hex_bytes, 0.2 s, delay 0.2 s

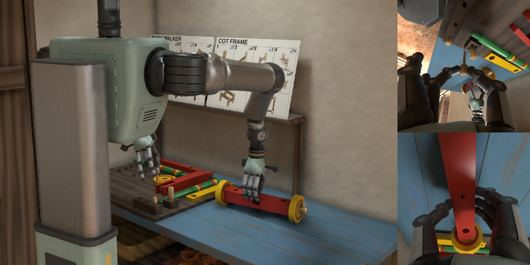R 214 656 1787, 0 100 2, -54 2 -84, 39, tips 0 -30 145, 23 28 146, 0 27 146, -23 27 146. L -159 557 1787, 40 91 -11, 29 -1 96, 10, tips 0 15 144, 23 -80 144, 0 -13 146, -23 -77 145. Base. Camera 731, 0 23 97, 100 0 0

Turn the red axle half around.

800800800800800800CE280080080080080080080080080080080080065897586382B80E890FFF800800800800800800800800800800800800800800800
